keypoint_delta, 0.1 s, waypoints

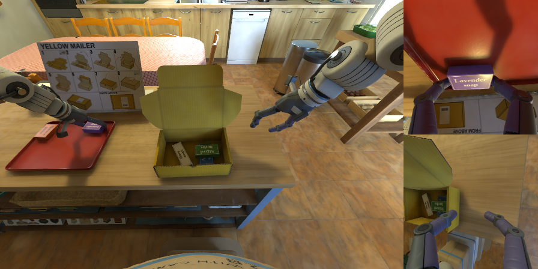R 195 337 333, -34 91 24, 94 34 4, 53, tips 0 -35 146, 0 34 147. L -463 460 460, 2 90 44, -100 0 5, 68, tips 0 43 146, 0 -42 147. Base. Head 0 48. Camera 482, 0 75 67, 100 0 0

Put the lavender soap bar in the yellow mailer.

R500500499505502502497498501t500500500i500500500 L506453500513501499486501500t500491500i500512499 B500500501 E499498
